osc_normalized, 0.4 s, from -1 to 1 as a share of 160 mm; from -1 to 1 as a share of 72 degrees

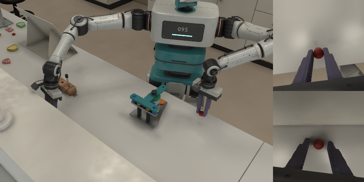R 509 -595 17, 16 -13 -98, -62 -78 0, 47. L 391 141 63, 0 0 -100, -50 -87 0, 26. Base. Camera 1404 4 966, -77 -14 -62, -19 98 1

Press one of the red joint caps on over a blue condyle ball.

[0.000, 0.000, 0.000, 0.000, 0.000, 0.000, 0.99, 0.000, 0.000, 0.000, 0.000, 0.000, 0.000, 1.00, 0.000, 0.000, 0.000]
